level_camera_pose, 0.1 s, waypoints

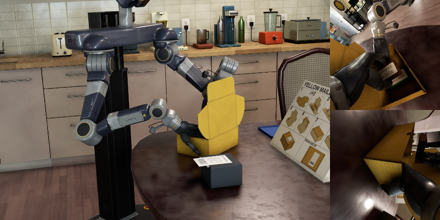R 112 596 1696, 43 74 -51, 66 13 74, 5, tips 12 37 123, 21 57 124, 4 57 124, -12 56 121, -28 57 109. L 171 499 1828, -1 100 0, 64 0 77, 47, tips 15 -16 125, 23 -78 125, 6 -77 125, -10 -43 56, -22 -42 51. Base. Camera 1368, -1 24 97, 100 4 0
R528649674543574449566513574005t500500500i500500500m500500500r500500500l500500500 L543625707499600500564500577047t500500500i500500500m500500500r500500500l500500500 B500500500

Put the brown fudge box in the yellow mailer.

R528652674543574448566514574000t505516494i499492497m500498499 L543637707499600500563500577033t500488498i499506499m500506499
